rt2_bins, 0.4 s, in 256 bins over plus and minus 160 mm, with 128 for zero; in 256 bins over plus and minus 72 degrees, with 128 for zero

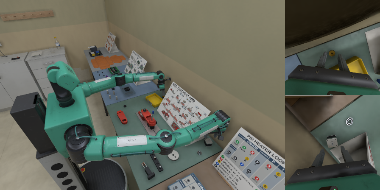R 838 -348 888, 7 18 -98, -93 37 0, 55. L 854 271 848, 17 -9 -98, -51 -86 -1, 37. Base. Camera 183 -775 1713, 32 75 -58, 91 -42 -4

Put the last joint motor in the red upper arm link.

0 127 128 105 128 127 128 126 128 128 128 128 128 128 169 128 128 128
